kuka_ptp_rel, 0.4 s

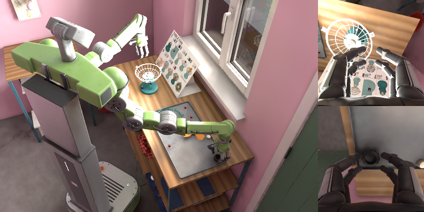R joints 60 26 41 25 143 112 28, 355 -674 39, 0 0 -100, 57 82 0, 46, tips 18 -31 146, 18 31 147, -18 31 147, -18 -31 147. L joints -12 52 38 20 125 142 20, 671 74 250, 0 0 -100, 45 89 0, 23, tips 18 19 146, 18 -20 147, -18 -20 146, -18 19 146. Torso joints 695. Base. Camera -628 -888 1486, 57 36 -74, 53 -85 0

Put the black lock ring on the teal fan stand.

R: PTP_REL {A1 -0.03, A2 0.84, A3 -2.66, A4 0.03, A5 1.29, A6 -2.55, A7 1.32}
R: GRIP(47.2)
